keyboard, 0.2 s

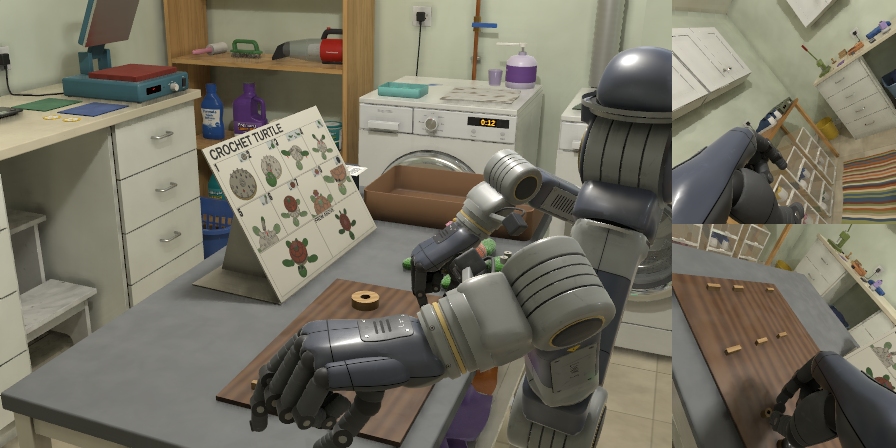R 157 540 1079, 0 100 0, -99 0 -12, 1, tips 15 35 124, 16 59 125, 7 44 69, -10 41 61, -21 40 55. L -35 372 523, -49 87 -4, 87 50 6, 27, tips 15 -18 124, 15 -76 125, 7 -44 74, -10 -40 66, -21 -39 60. Base. Camera 597, 0 35 94, 100 0 0

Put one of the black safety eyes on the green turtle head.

R> r5 x1 middle 0 0 -2 ring 0 0 -2 little 0 1 -1
